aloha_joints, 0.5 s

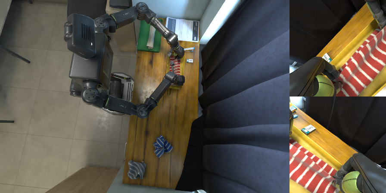R joints 69 13 -76 72 -132 67 -123, 591 18 805, -14 14 -98, 99 11 -12, 0, tips 14 42 125, 19 52 126, 3 49 125, -13 47 122, -28 49 109. L joints 75 43 -86 84 63 -58 34, 583 214 797, -14 3 -99, -97 21 14, 0, tips 16 -46 122, 22 -56 126, 4 -53 124, -13 -49 122, -27 -51 110. Torso joints 355. Base. Camera 367 -360 1922, -2 20 -98, 100 8 0
[1.303, 0.744, -1.499, 1.459, 1.106, -1.010, 0.598, 0.00, 0.016, -0.046, 0.122, 0.022, -0.056, 0.126, 0.004, -0.053, 0.124, -0.013, -0.049, 0.122, -0.027, -0.051, 0.110, 1.208, 0.219, -1.327, 1.253, -2.299, 1.176, -2.143, 0.00, 0.014, 0.042, 0.125, 0.019, 0.052, 0.126, 0.003, 0.049, 0.125, -0.013, 0.047, 0.122, -0.028, 0.049, 0.109, 0.355, 0.000, 0.000, 0.000]

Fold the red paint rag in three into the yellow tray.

[1.328, 0.677, -1.522, 1.320, 1.211, -1.025, 0.504, 0.00, 0.017, -0.059, 0.116, 0.020, -0.045, 0.121, 0.004, -0.049, 0.123, -0.013, -0.050, 0.122, -0.027, -0.051, 0.110, 1.216, 0.179, -1.321, 1.146, -2.257, 1.154, -2.208, 0.00, 0.017, 0.066, 0.115, 0.019, 0.037, 0.120, 0.004, 0.043, 0.123, -0.013, 0.048, 0.122, -0.028, 0.049, 0.109, 0.355, 0.000, 0.000, 0.000]
